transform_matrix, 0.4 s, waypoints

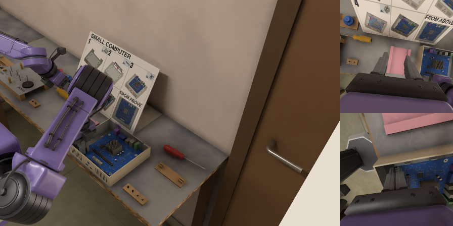R 417 41 31, 0 0 -100, 100 -1 0, 6. L 494 218 184, 50 0 -87, 0 -100 0, 46. Base. Camera -56 -701 974, 60 45 -66, 65 -75 8
right matrix: 0.009 1.000 -0.001 0.417 1.000 -0.009 -0.004 0.041 -0.004 -0.001 -1.000 0.031; gripper: 0.006
left matrix: 0.867 -0.001 0.498 0.494 0.000 -1.000 -0.001 0.218 0.498 0.000 -0.867 0.184; gripper: 0.046
base: 0.000 0.000 0.000

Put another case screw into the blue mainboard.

right matrix: 0.009 1.000 -0.001 0.416 1.000 -0.009 -0.003 0.041 -0.004 -0.001 -1.000 0.026; gripper: 0.000
left matrix: 0.867 -0.001 0.499 0.494 0.000 -1.000 -0.001 0.218 0.499 0.000 -0.867 0.184
